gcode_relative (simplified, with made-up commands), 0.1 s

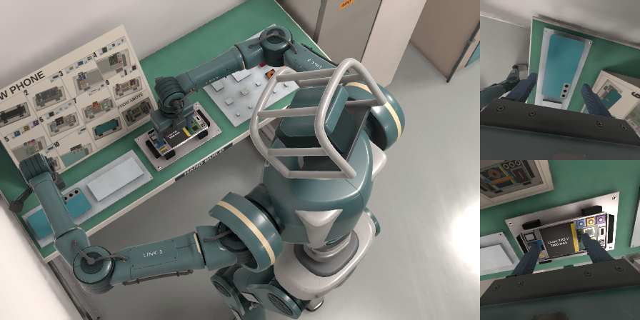R 464 52 43, 0 -1 -100, -16 -99 1, 82. L 509 432 76, 0 0 -100, 99 -16 0, 88. Base. Camera -268 618 1725, 29 -34 -90, -71 -70 4

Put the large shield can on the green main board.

T1 G91 G1 X0.0 Y0.0 Z1.3
